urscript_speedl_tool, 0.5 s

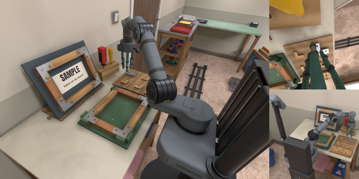R -22 522 915, 0 100 -1, -6 1 100, 44. Base. Camera 582, 4 62 79, 100 -7 0

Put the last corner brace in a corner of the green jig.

speedl(in_tool([-0.004, 0.022, 0.037, 0.02, 0.00, 0.00]), a=5)
rq_move(168)
set_base([0.000, 0.000, 0.000])
